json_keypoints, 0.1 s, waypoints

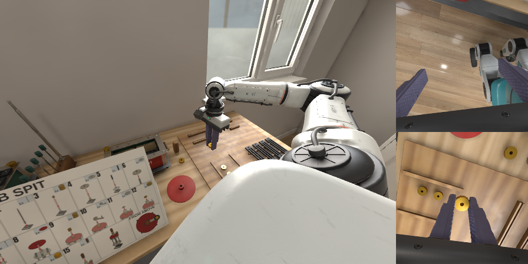R 345 -452 148, 0 0 -100, 97 -25 0, 23. L 248 279 365, 0 0 -100, 0 -100 0, 128. Base. Head -52 38. Camera 123 -68 561, 49 -62 -61, -79 -61 0
{"right": {"points": [345.7, -451.7, 267.7, 324.5, -446.1, 147.8, 366.3, -457.2, 147.7]}, "left": {"points": [247.6, 278.7, 484.9, 247.8, 204.7, 364.8, 247.8, 352.7, 364.9]}, "base": [0.0, 0.0, 0.000], "head": [-0.909, 0.658]}

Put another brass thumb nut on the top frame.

{"right": {"points": [367.9, -436.5, 271.4, 358.1, -435.2, 151.4, 378.2, -437.0, 151.4]}, "left": {"points": [248.0, 278.5, 484.8, 248.0, 204.4, 364.8, 248.1, 352.4, 364.7]}}
